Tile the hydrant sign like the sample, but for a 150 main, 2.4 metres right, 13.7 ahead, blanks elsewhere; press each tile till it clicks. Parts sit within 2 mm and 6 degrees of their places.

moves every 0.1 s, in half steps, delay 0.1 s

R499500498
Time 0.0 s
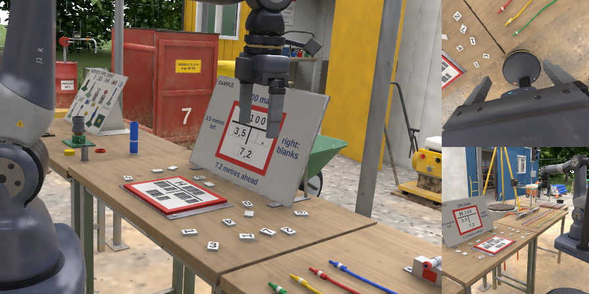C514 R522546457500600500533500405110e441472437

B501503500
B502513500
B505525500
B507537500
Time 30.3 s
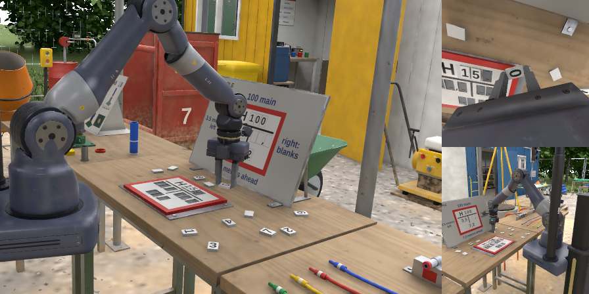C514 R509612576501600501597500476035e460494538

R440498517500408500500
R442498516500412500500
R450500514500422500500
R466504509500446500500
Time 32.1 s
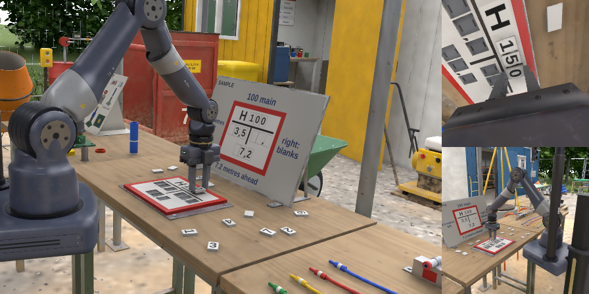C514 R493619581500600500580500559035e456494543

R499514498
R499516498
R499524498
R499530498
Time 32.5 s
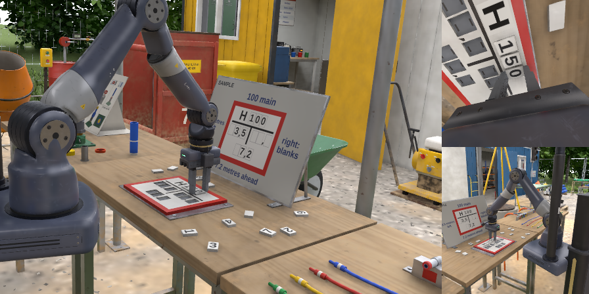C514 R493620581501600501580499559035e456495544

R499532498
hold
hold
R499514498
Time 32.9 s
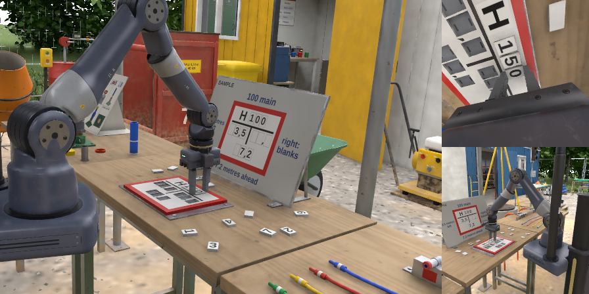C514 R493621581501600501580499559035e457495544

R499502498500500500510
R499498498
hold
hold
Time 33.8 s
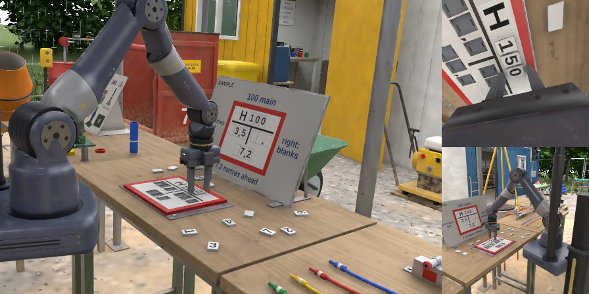C514 R493617581501600501581499559045e455493542

R537468464500528500500
R563478439500550500500
R585484416500568500500
R598492406502576499500
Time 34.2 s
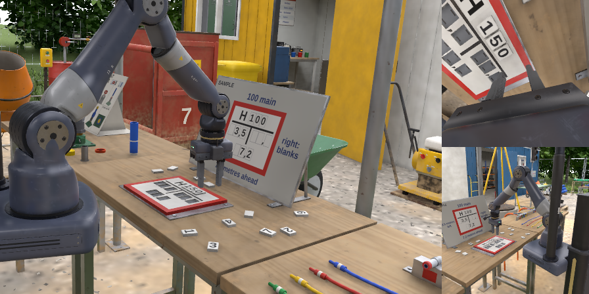C514 R507612569501600500596499528045e459491534

R596498407500576500500
R597500404500576500500
R597500404500576500500
R597498404500576500500
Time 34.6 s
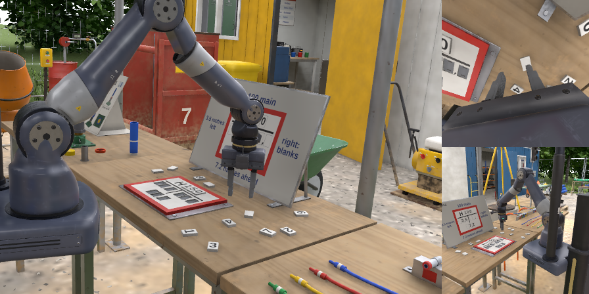C514 R528612549500600501596500471045e470495524

R597498404500576500500
R591498410500572500500
R579500422500564500500
R552506447499544498500
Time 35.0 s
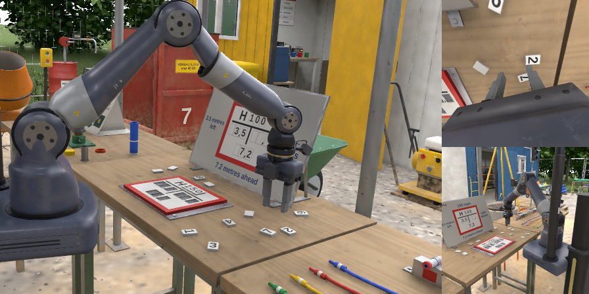C514 R548612530500600501568501426045e481503515

R529514471499524498500
R512518488500510500500
R502520496
R497518499
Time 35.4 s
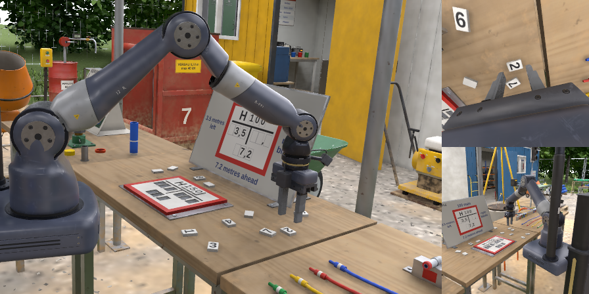C514 R552616526500600501558501419045e484507513

R497514499
hold
hold
hold
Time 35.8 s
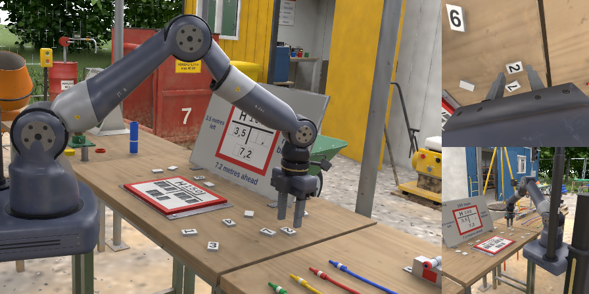C514 R552618526500600501559501419045e485508513

hold
hold
R497498502
hold
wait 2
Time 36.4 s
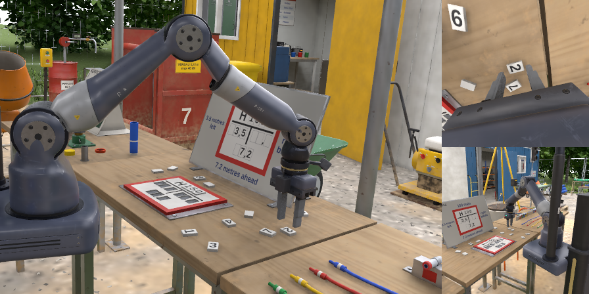C514 R552618527500600501559501419045e485508513

R499514498
R500528500499500498500
R500528500
R498518501
hold
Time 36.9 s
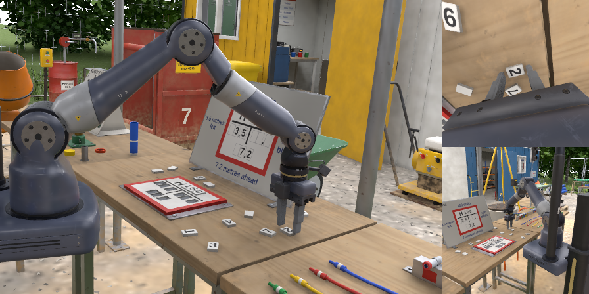C514 R552623527501600501559500419045e486511514

hold
R499498498500500500460
R499498498500500500460
R499500498500500500460
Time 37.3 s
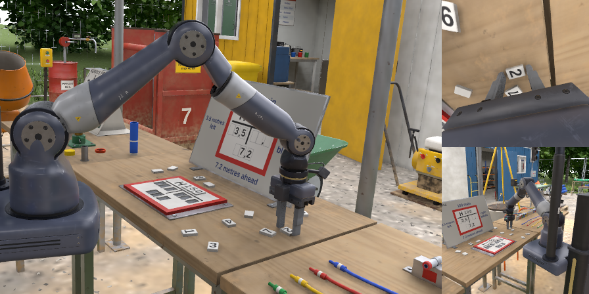C514 R552623527501600500559500419037e487511514

hold
hold
hold
R497476499
R494456501500498500500
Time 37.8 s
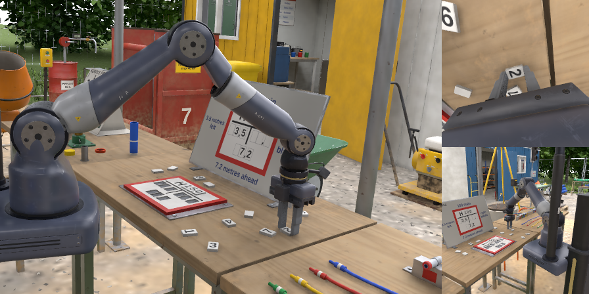C514 R552622527501600500559500419035e486510514

R477450512500486500500
R455458527500472500500
R427470549500452500500
R402482566500434500500
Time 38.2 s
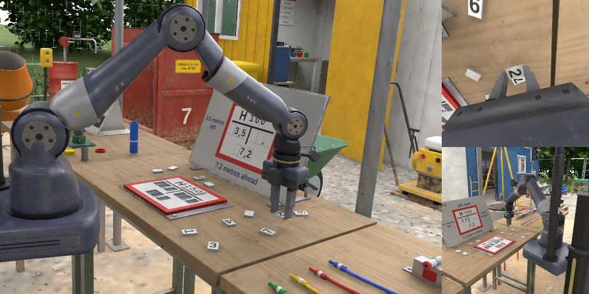C514 R542613533501600501575500434035e478501516

R387490573500426500500
R384496575501422502500
R384500575501422502500
R385500576500422500500
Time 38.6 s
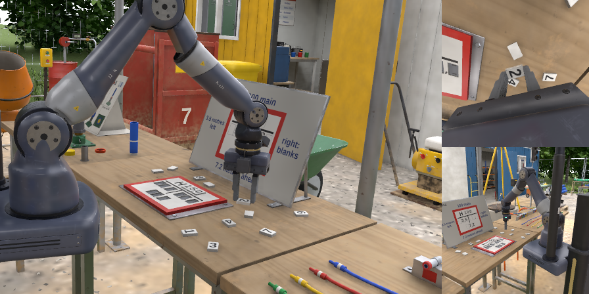C514 R518612549500600501599500484035e465491524

R384498575500424500500
R386500574501424502500
R392500569501428502500
R404500562501436502500
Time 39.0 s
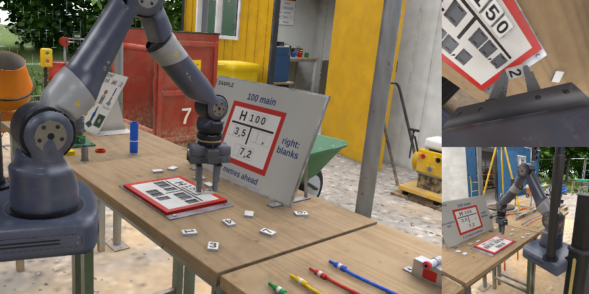C514 R494612564500600500592499540035e453486532

R434504542501456502500
R466510521500478500500
R486516508500490500500
R497518502
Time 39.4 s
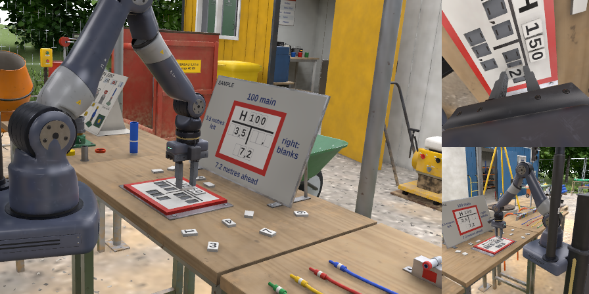C514 R484614571500600500580500560035e449486536

R499518498
R501514497
hold
hold
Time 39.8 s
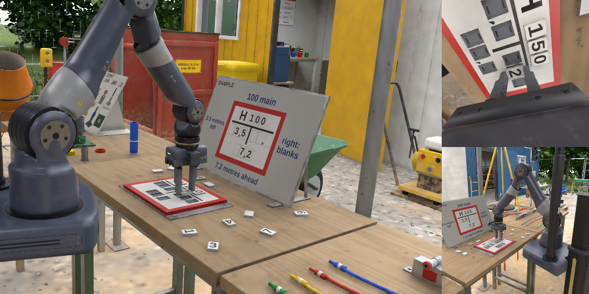C514 R484617571500600500580500560035e450488538

hold
hold
hold
R501500497
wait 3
R501504497
R500510496503502501500
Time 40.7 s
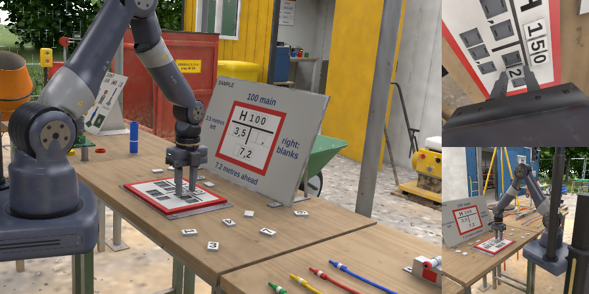C514 R484618570500600500580500560035e451488538

R501512497
R499514498500500500500
R499516498
R499516498
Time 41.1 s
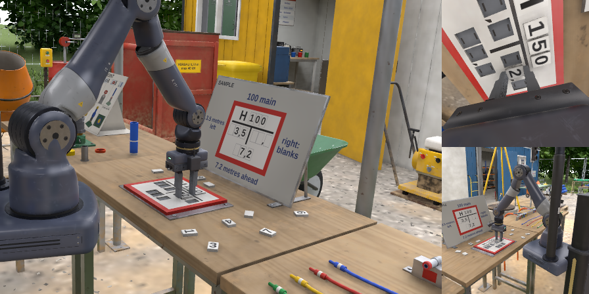C514 R484620570500600501581500559035e452489539

R499524498
R499530498
R499530498
R499530498
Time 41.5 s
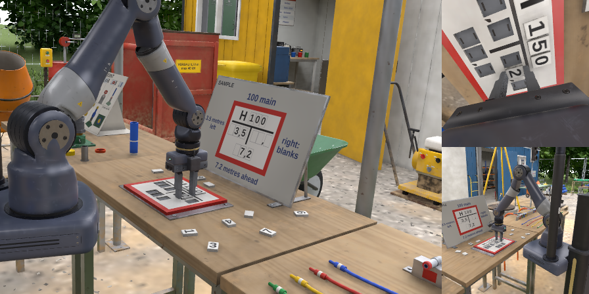C514 R484621570500600501581499559035e453490539

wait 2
R499512498
R499500498500500500510
R499496498
hold
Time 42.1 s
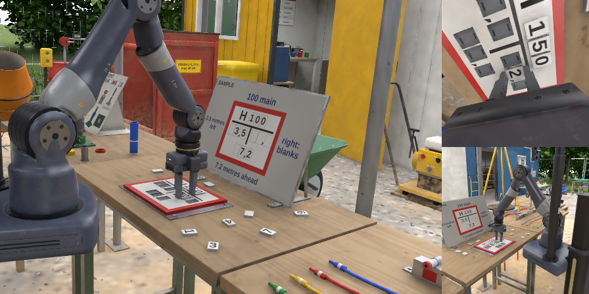C514 R484621570500600501581499559043e452489539

hold
hold
hold
R499482498
R500466496500502500500
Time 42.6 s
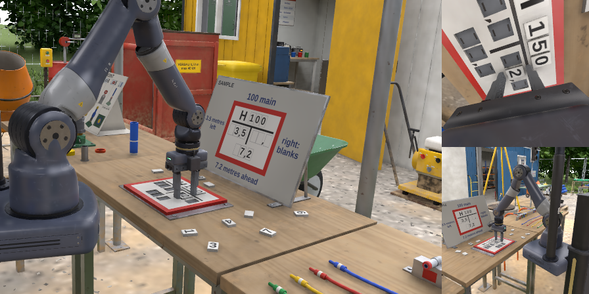C514 R484620570500600501581499559045e452488538

R508464486500514500500
R520470474500532500500
R534478459501554502500
R544486445501572502500
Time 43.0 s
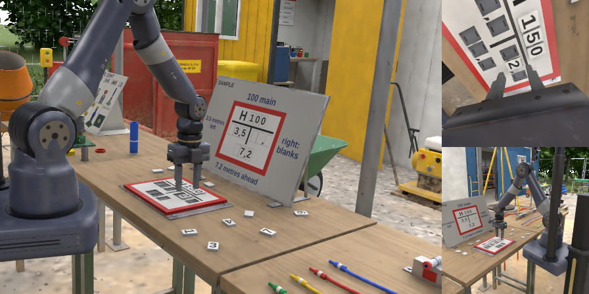C514 R487613567500600501589499545045e450485532

R551494437500582500500
R551498437500582500500
R552500439500582500500
R551500437498584501500
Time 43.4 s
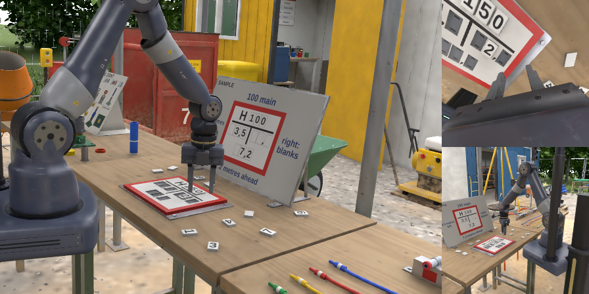C514 R498612554500600502599500486045e456485525

R551498437498584501500
R549498438500582500500
R548500441499578498500
R541502447497568499500
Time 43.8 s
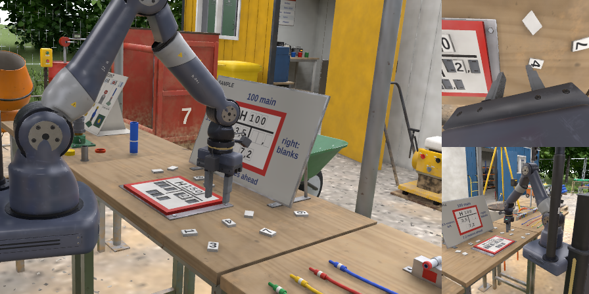C514 R509612541500600501572501431045e461487519

R529506464498548501500
R515512479500526500500
R505518492500510500500
R501520497
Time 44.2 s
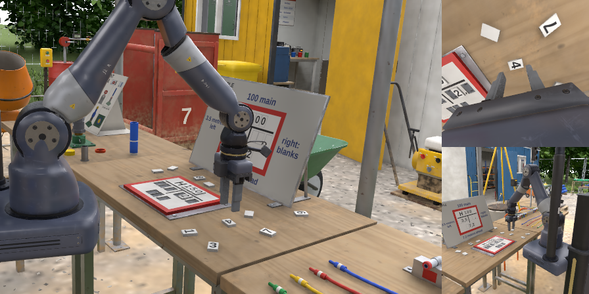C514 R515614534500600501548501412045e465489517

R500518500
R499514498501500497500
R497508499
R497502499500500500500
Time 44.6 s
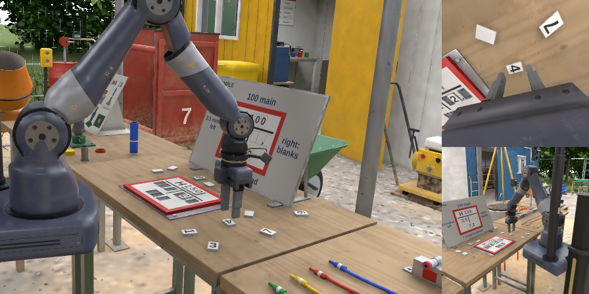C514 R515618534501600501547500412045e467491518

hold
hold
R500512500
R500526500500502500500
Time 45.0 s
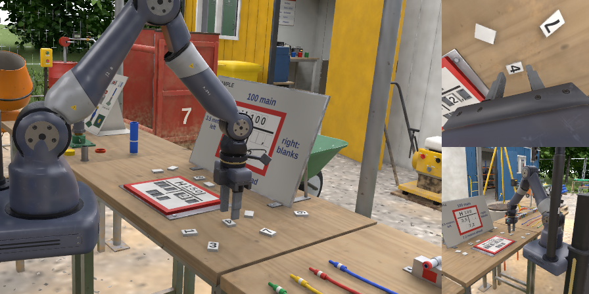C514 R515619534500600501547500412045e468491518

R500526500
R499518498
hold
hold
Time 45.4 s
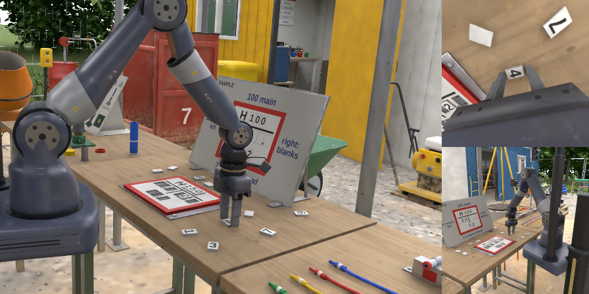C514 R515623534500600500547500412045e470494519

R497500499500500500460
R497500499500500500460
R499498498500500500460
R499498498
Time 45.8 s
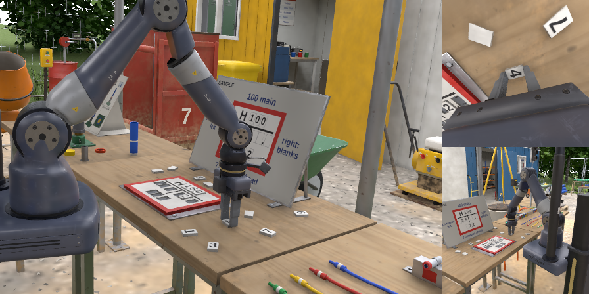C514 R515623534500600500547500412035e470494519

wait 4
R498500501
hold
hold
hold
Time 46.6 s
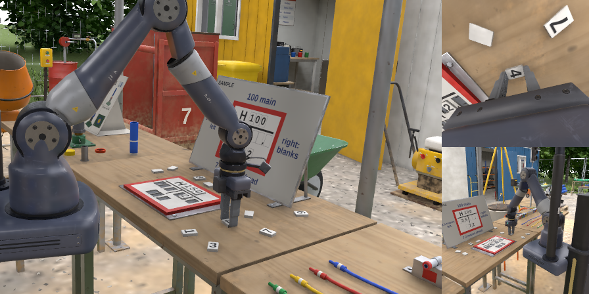C514 R515623535500600500547500412035e470494519

R499476498
R497456499500498500500
R491450508500486500500
R483460518500468500500
R472472531500446500500
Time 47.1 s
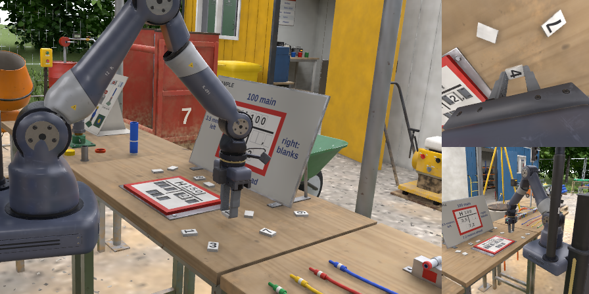C514 R514615536500600500553500415035e464489518

R462482542500428500500
R456490547500418500500
R454496548500416500500
R456500547500416500500
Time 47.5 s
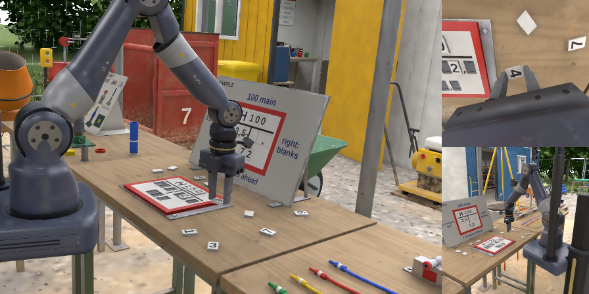C514 R505612545500600500589500455035e458486523

R457500549500416500500
R457500549501416502500
R458498546501418502500
R459498544500422500500
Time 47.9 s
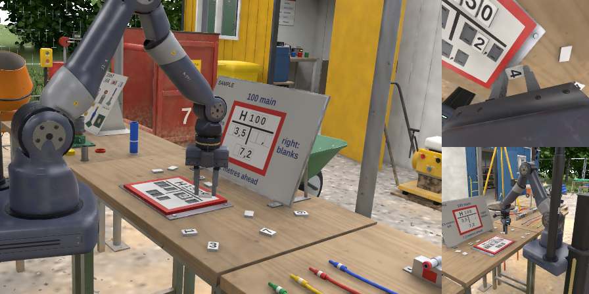C514 R496612556500600500599500517035e453485528

R464500541500430500500
R474506527501450502500
R487510513501474502500
R493516504502490499500
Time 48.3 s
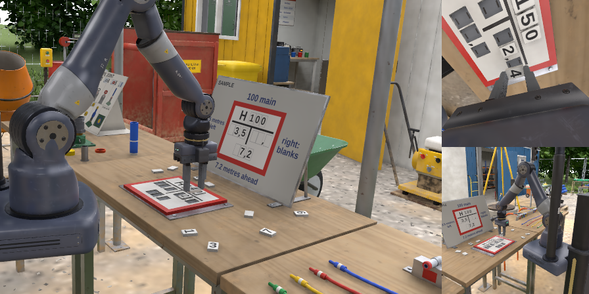C514 R490613563500600500582500557035e451485532

R498518501
R499518498500500500500
R501514497
hold
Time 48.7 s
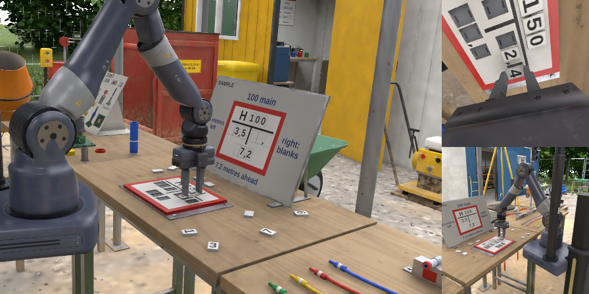C514 R489617563500600500580500560035e453487534

hold
hold
hold
R500506500
R502512499
